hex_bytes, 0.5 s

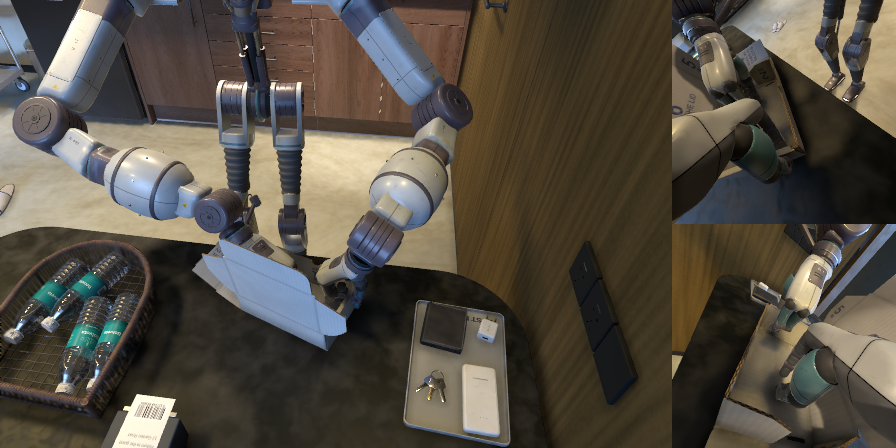R -121 883 672, 14 98 -10, 78 -17 -60, 3, tips 21 41 153, 24 75 155, 9 54 92. L 31 869 641, 25 96 -9, 91 -27 -32, 2, tips 22 -44 152, 24 -75 152, 9 -58 80. Base. Camera 910, 0 70 72, 100 0 0

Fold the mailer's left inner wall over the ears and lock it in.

800800800800800800D448008008008008008008008008008098118207147FF7FDF3B7D99368717ED77282B8007EF80D800800800
